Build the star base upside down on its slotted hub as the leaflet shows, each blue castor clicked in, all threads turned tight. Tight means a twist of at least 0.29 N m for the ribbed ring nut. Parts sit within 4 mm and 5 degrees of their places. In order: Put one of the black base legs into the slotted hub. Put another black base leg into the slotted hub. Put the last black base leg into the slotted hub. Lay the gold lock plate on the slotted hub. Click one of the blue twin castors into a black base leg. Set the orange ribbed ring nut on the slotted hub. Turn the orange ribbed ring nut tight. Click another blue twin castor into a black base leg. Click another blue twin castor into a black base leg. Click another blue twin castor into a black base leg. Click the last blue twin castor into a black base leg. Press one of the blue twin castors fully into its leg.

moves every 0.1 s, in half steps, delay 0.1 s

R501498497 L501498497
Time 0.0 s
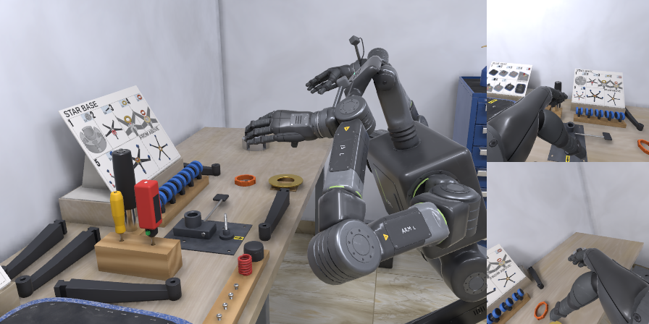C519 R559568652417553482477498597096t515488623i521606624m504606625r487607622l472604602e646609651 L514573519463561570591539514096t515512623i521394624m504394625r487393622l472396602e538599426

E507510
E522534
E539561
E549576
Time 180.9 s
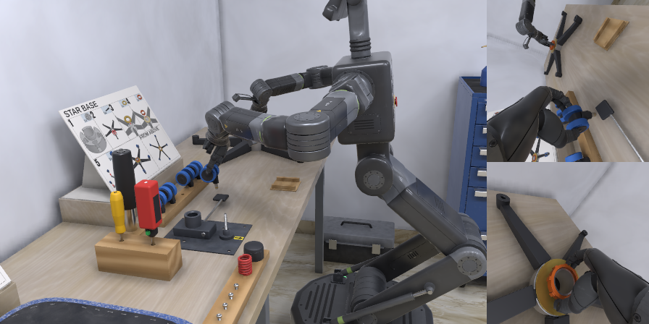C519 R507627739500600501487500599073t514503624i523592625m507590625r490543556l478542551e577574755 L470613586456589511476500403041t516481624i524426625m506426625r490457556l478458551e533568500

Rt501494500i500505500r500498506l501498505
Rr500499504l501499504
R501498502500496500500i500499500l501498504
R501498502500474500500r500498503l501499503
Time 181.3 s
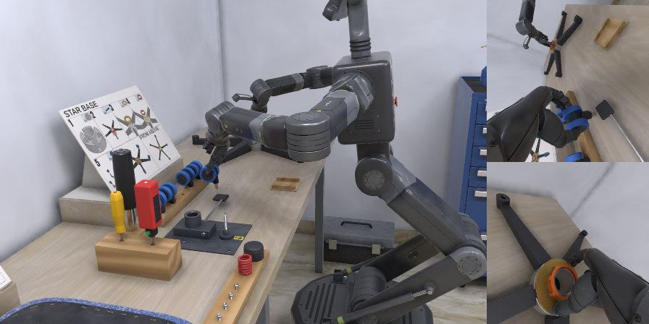C519 R507627739500600501486500599087t515496624i523598625m507597625r490541561l479540555e577574755 L470613586456589511476500403041t516481624i524426625m506426625r490457556l478458551e533568500

R503498501498446501500r500498503
R504500500498420501500r500499503l500500502e574480525
R503500501500400500500r500500502
R502498499500392500500l500500501
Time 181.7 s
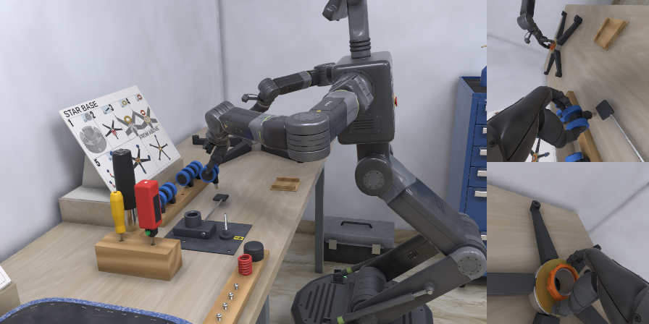C519 R507628739501600500446500584087t515496624i523597625m507598625r490539564l479539558e586572758 L470613586456589511476500403041t516481624i524426625m506426625r490457556l478458551e533568500

R502496499498392501500r500501501
R503496501499402503500r500501501e565472509
R503498501499412503500l500501501
R500498500498418501500r500500501
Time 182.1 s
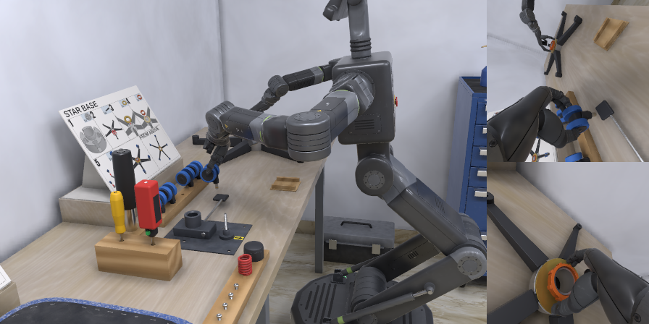C519 R507627739501600501403501524087t515496624i523597625m507598625r490540565l479539559e602567760 L471613586456589511476500403041t516481624i524426625m506426625r490457556l478458551e533568500

R501498502498424501500
R499496503498428501500
R499496503498426501500
R500498500500422500500
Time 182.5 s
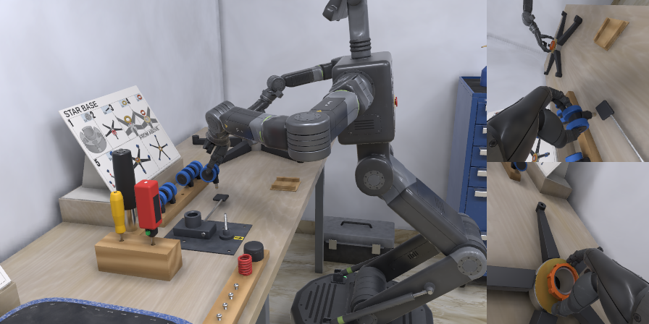C519 R507627739501600500405501470087t515496624i523597625m507598625r490540566l479539560e605566760 L470613586456589511476500403041t516481624i524426625m506426625r490457556l478458551e533568500

R499498498501420502500
R501498497500412500500
R502498499500400500500
R500498500500392500500
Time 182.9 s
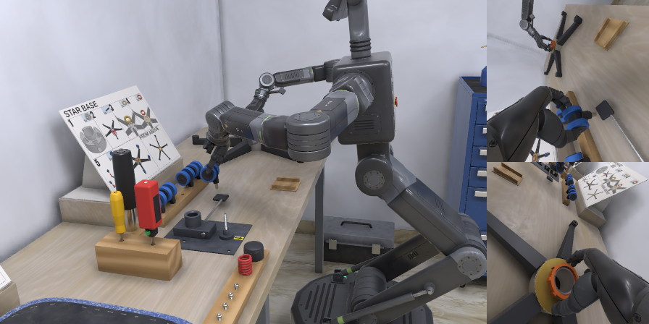C519 R507627739500600501439501420087t515496624i523597625m507598625r490540566l479539560e597569760 L470613586456589511476500403041t516481624i524426625m506426625r490457556l478458551e533568500

R499500498500390500500e398510472
R501498497499400498500
R502496499501418497500
R503498501502446499500
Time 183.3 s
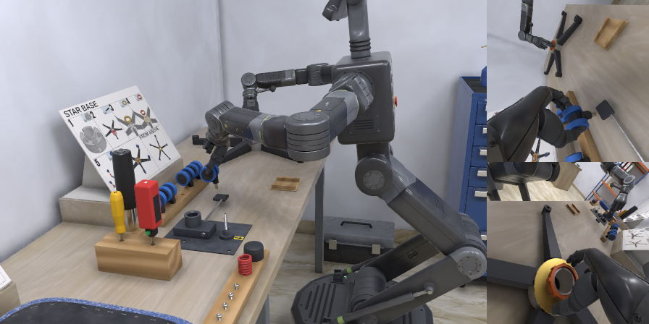C519 R506627739500600499509499400087t515496624i523597625m507598625r490540566l479539560e578571755 L470613586456589510476500403041t516481624i524426625m506426625r490457556l478458551e533568500

hold
hold
R503498501502500499500
hold
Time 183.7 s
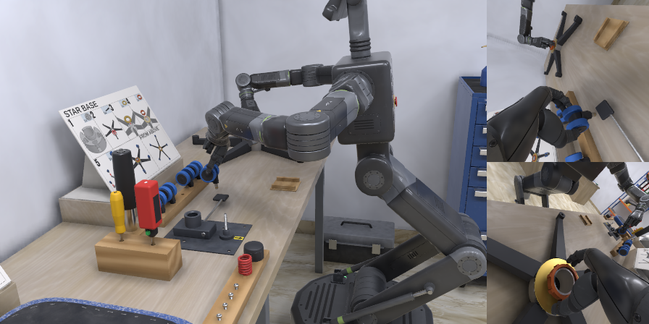C519 R507627739500600500526500403087t515496624i523597625m507598625r490540566l479539560e572572753 L470613586456589511476500403041t516481624i524426625m506426625r490457556l478458551e533568500

Rt500504500i501496500m500497500
Rt500506500i501494500m500495500
Rt500506500m500495500
Rt500506500i500495500m500495500
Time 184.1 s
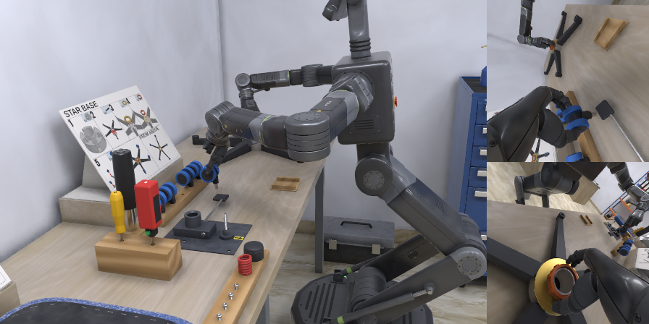C519 R507627739500600500526500403078t515500624i524593625m507594625r490540566l479539560e571572752 L470613586456589511476500403041t516481624i524426625m506426625r490457556l478458551e533568500

Rt500506500i500494500m500495500
Rt500506500i500499500m500495500
Rt499500500m500495500
Rm500495500
Rt500506501i499495501m500498500l500500499
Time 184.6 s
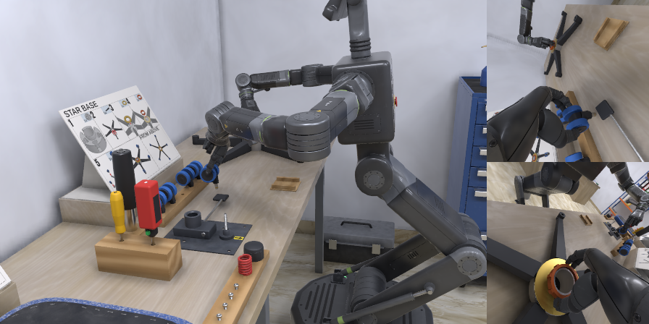C519 R507627739500600500526500403071t515504624i524592625m506588625r490540566l479539560e571572752 L470613586456589511476500403041t516481624i524426625m506426625r490457556l478458551e533568500

Rt500516500i499491501m500495500r500500497l500500497
Rt501523498i499488500m500491498l501500497
Rt500522498i499488500m500490499r500500497
R502498499500506500500r500500497l501501498
R502498499500530500500r500500497l500500498
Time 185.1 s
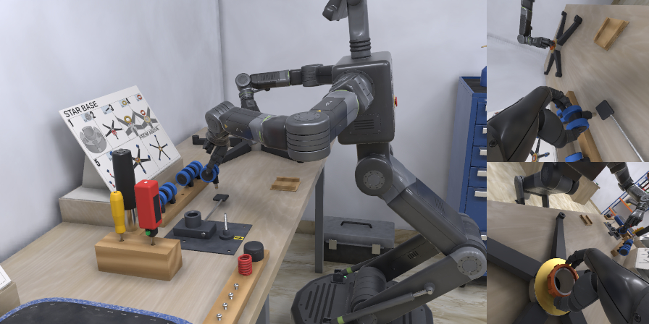C519 R507627739500600500525500403067t516507625i524590625m507588625r490540563l479539557e571572752 L470613586456589511476500403041t516481624i524426625m506426625r490457556l478458551e533568500

R503498501500556500500i499488500r500500497l500500498
R503500501501584502500r500500497l500500498e576492530 Lt502462487m500518494
R501500502501600502500
R501498502501608502500r500501497l500501498
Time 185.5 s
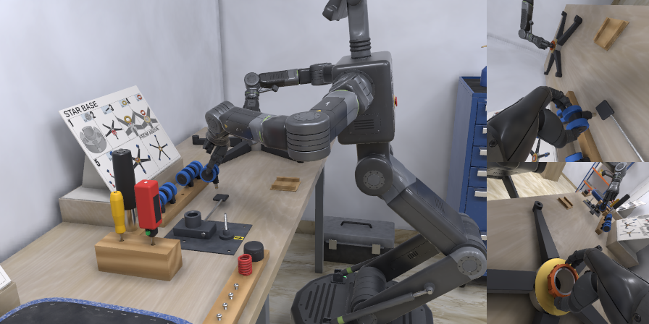C519 R507627739500600501479501402067t515507624i525590625m507588625r491540559l479540554e581571756 L470613586456589511476500403041t516481624i524426625m506426625r490457556l478458551e533568500

R501500502499610503500
R500500500499598503500
R502500499501586502500t502520498r499501499l500501498
R501500502500580500500
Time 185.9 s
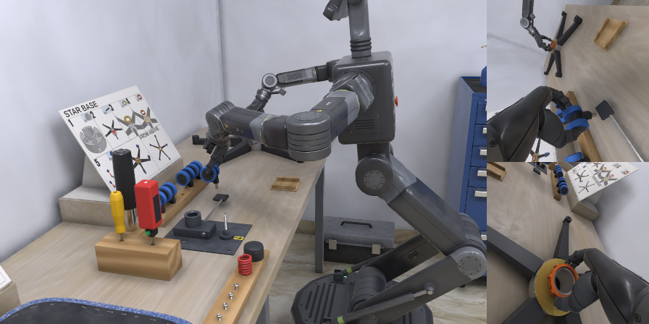C519 R507627739500600501419500442067t515507624i525590625m507588625r491541557l479541552e599569760 L471613586456589511476500403041t515481624i524426625m506426625r490457556l478458551e533568500

R501500502500576500500e526484502
R502500499500574500500r500502499
R502500499500576500500
R502500499500580500500
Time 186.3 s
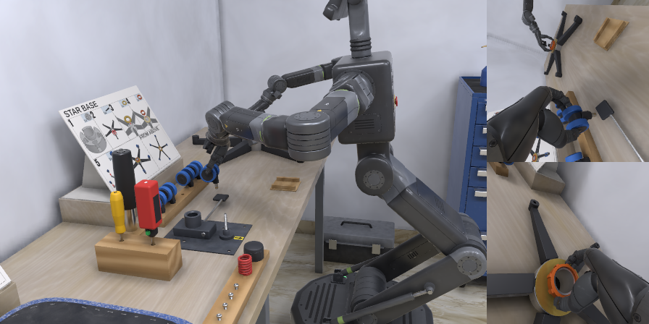C519 R507627739500600501400500492067t516507624i524590625m507588625r490542556l478542551e605566760 L470613586456589511476500403041t515481624i524426625m506426625r490457556l478458551e533567500

R500500500500586500500
R500500500500594500500
R501500502500604500500
R501500502500610500500
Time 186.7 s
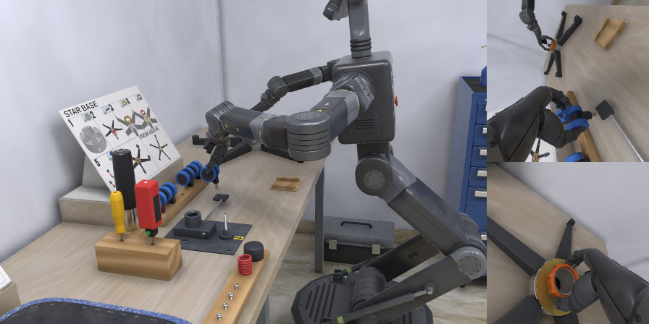C519 R507628739500600500416500554067t516507624i524590625m507588625r490543556l478542551e601568760 L470613586456589511476500403041t515481624i524426625m506426625r490457556l478458551e533567500

R500500500500612500500
R500498500502600499500e408520473
R501498502501582497500
R501498502501550497500
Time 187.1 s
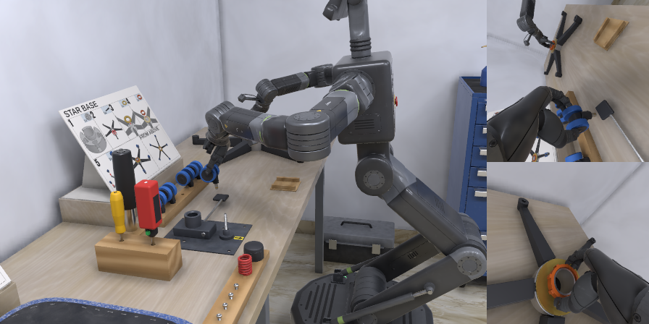C519 R507628739499600500474499597067t515507624i524590625m507587625r490543556l478542551e583573756 L470613586456589511476500403041t515481624i524426625m506426625r490457556l478458551e533568500

R503498501501522497500 Lt504462487
hold
hold
Rt501514500i499493500m499494499
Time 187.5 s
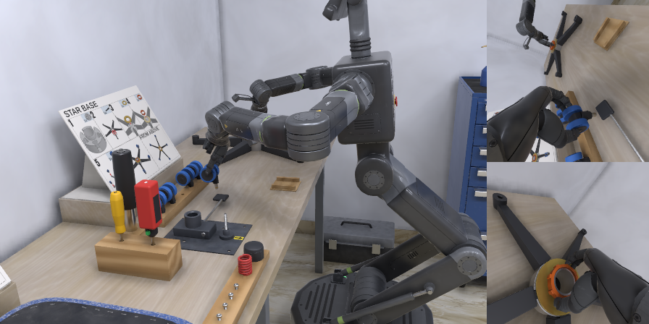C519 R507628739500600501489499599067t515506624i524589625m507587626r490543556l478542551e577575754 L470613586456589511476500403041t516481624i524426625m506426625r490457556l478458551e533568500

Rt500503500i500498500m500499500
Rt500499500i500501500m500501500
Rt500499500i500502500m500502500
R502498499t500499500i500502500m500502500
Rt500498500i500503500m500503500
Rt500493500i500506500m500507500r500499502l500499501
Rt500492500i499507500m500508500r500497503l501498505
Ri499503500r500498506l500499504
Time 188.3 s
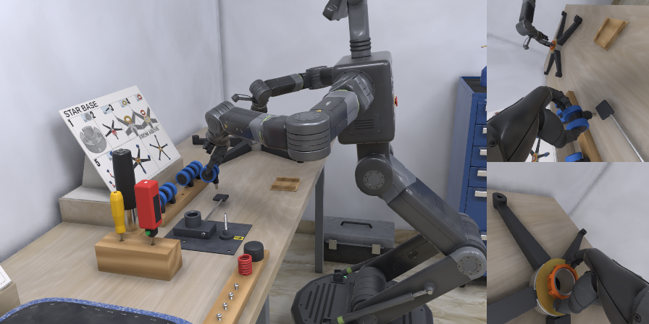C519 R507628739500600501490499599076t515502624i525594625m506592626r490543556l478541551e577575754 L470613586456589511476500403041t516481624i524426625m506426625r490457556l478458551e533568500

Rt500498500r500499504l501498504
R503498501500492500500l500499504
R501498502500470500500r500500502l501499504
R501498502500444500500r500500502
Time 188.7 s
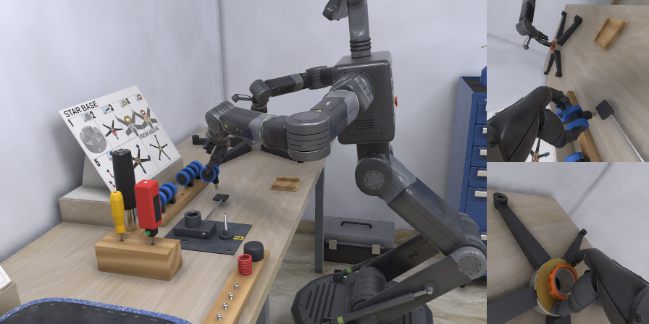C519 R507628739500600501488499599087t515496624i524597625m507597626r490541562l479539556e577575754 L470613586456589511476500403041t516481624i524426625m506426625r490457556l478458551e533568500

R502500499498416501500r500500502
R504500500498400501500r500500502e590474526
R504498500500394500500r500500502l500500501
R502496499500396500500r500500502
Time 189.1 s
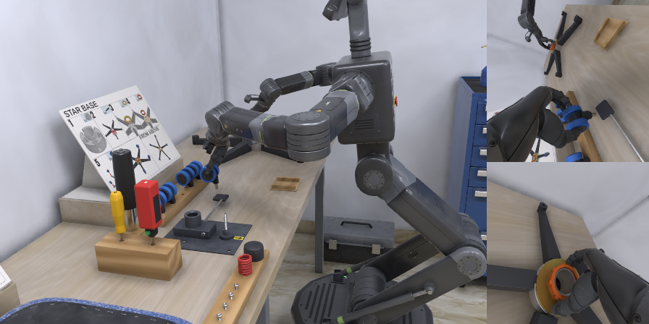C519 R507628739501600500438500578087t515496624i524597625m506597626r490540564l479539559e591571759 L470613586456589511476500403041t516481624i524426625m506426625r490457556l478458551e533568500

R502498499498404501500
R503498501498412501500e546476506
R501498502498418501500
R499496503498424501500
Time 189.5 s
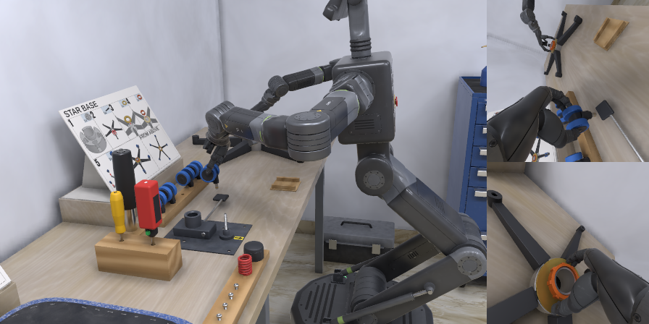C519 R507628739501600501402501518087t515496624i524597625m506597626r490540566l479539560e604567760 L470613586456589511476500403041t516481624i524426625m506426625r490457556l478458551e533568500

R500496500498424501500
R500496500499426503500
R500498500499424503500
R500498500498422501500
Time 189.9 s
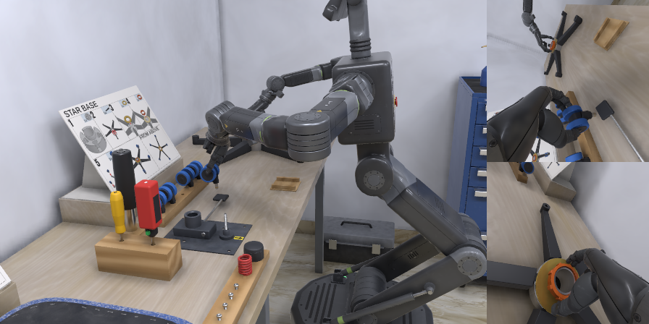C519 R507628739501600501406501465087t515496624i524597625m506597626r490540566l479539560e604566760 L470613586456589511476500403041t516481624i524426625m506426625r490457556l478458551e533568500

R500498500500410500500
R499498498500400500500
R499498498500394500500e411512481
R501498497500396500500
